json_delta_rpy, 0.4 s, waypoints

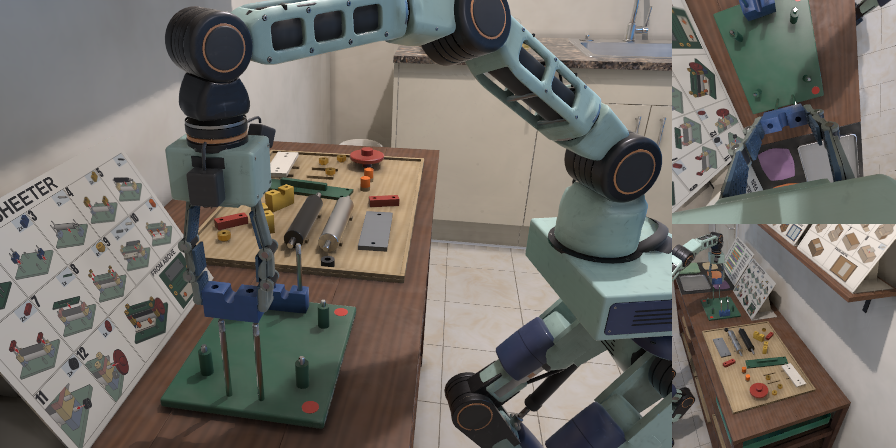R 618 233 182, 0 0 -100, -96 29 0, 67. Base. Camera 550 827 548, -8 -90 -44, -100 10 -1

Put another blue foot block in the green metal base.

{"arm": {"position": {"x": -3.7, "y": 0.9, "z": -64.7}, "rotation": {"roll": 0.0, "pitch": 0.0, "yaw": 0.5}, "grip": 0.39}, "base": {"forward": -0.2, "left": 0.1, "turn_left": 0.0}}
